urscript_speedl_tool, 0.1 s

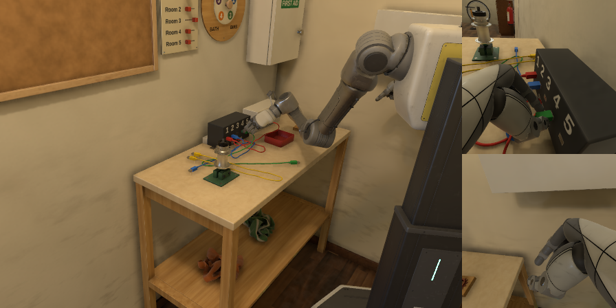R 678 428 1537, -49 76 42, 65 0 76, 9, tips 16 32 134, 17 69 136, 6 47 80, -11 43 72. L 105 632 1584, -53 77 36, 56 0 83, 1, tips 17 -39 132, 17 -63 134, 7 -48 68, -12 -47 60. Base. Camera 1511, 2 43 90, 100 -5 0

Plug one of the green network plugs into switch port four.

speedl(in_tool([0.000, 0.000, 0.000, 0.00, 0.00, 0.00]), a=5) # right
rq_move(233) # right
set_thumb([0.000, 0.000, 0.000]) # right
set_index([0.000, 0.000, 0.000]) # right
set_middle([0.000, 0.000, 0.000]) # right
set_ring([0.000, 0.000, 0.000]) # right
speedl(in_tool([0.018, 0.002, 0.018, 0.00, 0.00, 0.00]), a=5) # left
rq_move(255) # left
set_thumb([0.000, 0.000, 0.000]) # left
set_index([0.000, 0.000, 0.000]) # left
set_middle([0.000, 0.000, 0.000]) # left
set_ring([0.000, 0.000, 0.000]) # left
set_base([0.000, 0.000, 0.00])
